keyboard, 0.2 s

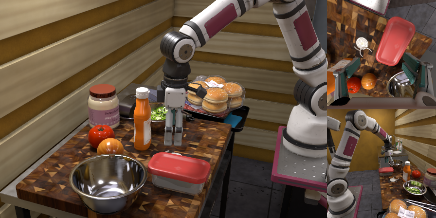R 34 505 914, -3 100 2, 1 3 -100, 105. Camera 691, 1 43 90, 100 -2 0

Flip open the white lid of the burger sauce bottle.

> a8 r22 w17 i1 q8 x5
